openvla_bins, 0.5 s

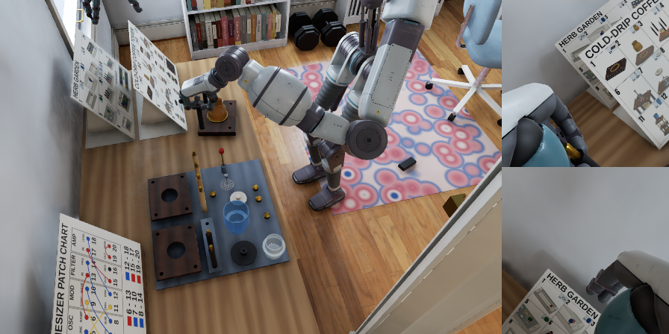R -437 -501 1251, 0 59 80, -91 33 -24, 119, tips 21 -14 152, 30 130 154, 6 130 155. L -178 -193 1305, -4 59 81, 100 6 1, 3, tips 24 -41 133, 27 -73 135, 9 -56 78. Base. Camera 1162, -1 -60 -80

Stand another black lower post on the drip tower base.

128 128 128 128 128 128 255 128 128 128 128 128 128 128 128 128 121 103 205 128 127 129 0 128 128 128 128 128 128 128 128 128 128 128 128
